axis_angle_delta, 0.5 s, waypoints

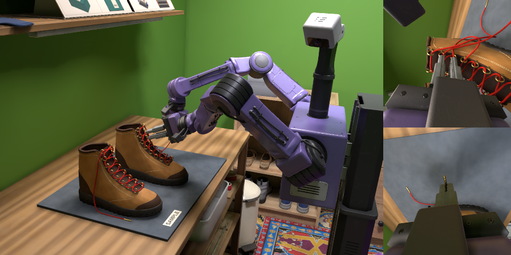R 598 -92 105, 11 2 -99, -99 -5 -11, 3. L 613 77 175, 93 4 -37, -37 -2 -93, 12. Base. Camera 58 1267 671, 30 -89 -34, -94 -33 4

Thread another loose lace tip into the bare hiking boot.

right position: -2.1 -6.7 13.9; rotation: -0.34 -0.81 0.48 22.4; gripper: 0.0
left position: -0.1 0.1 0.0
base: 0.0 0.0 -0.1
